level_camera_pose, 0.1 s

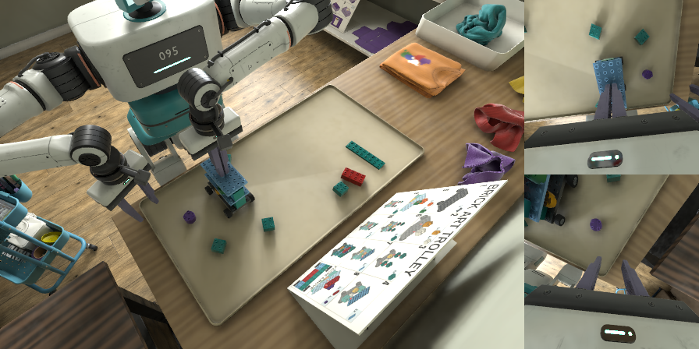R -334 667 336, 0 100 0, -51 0 -86, 48. L -130 614 415, 0 100 0, -78 0 -62, 3. Base. Camera 761, -4 84 54, 100 5 0
R417667334500600500449500414048 L467653354500600500422500438003 B500500500

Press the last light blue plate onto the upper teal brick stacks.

L467658354500600500422500438007
